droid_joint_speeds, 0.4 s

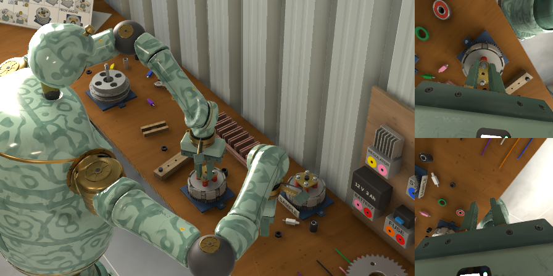R joints 107 82 -96 118 -124 111 44, 401 -403 151, -1 0 -100, -71 -71 0, 26. L joints 116 -14 -116 81 134 -76 143, 415 -119 97, 0 0 -100, -60 80 0, 20. Torso joints 288. Base. Camera -287 -1234 1363, 41 64 -65, 82 -57 -4

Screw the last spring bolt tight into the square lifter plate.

[0.00, 0.00, 0.00, 0.00, 0.00, 0.00, 0.00, 0.76, -0.03, 0.02, 0.04, 0.01, -0.03, -0.04, -0.15, 1.00, 0.000, 0.000, 0.000, 0.000]
